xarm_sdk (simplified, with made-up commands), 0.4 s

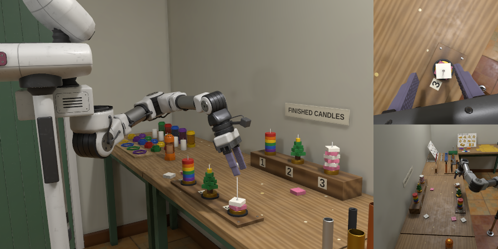R 665 -172 157, 27 -26 -93, -69 -72 0, 60. Base. Camera 161 -1128 483, 32 93 -17, 94 -33 -3
arm.set_servo_cartesian([664.7, -172.1, 156.8, 180.0, -21.7, -44.0])
arm.set_gripper_position(467)
base.move(0.0, 0.0, 0.0)

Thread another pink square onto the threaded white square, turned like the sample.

arm.set_servo_cartesian([763.3, -143.2, 148.2, 180.1, -21.5, -27.2])
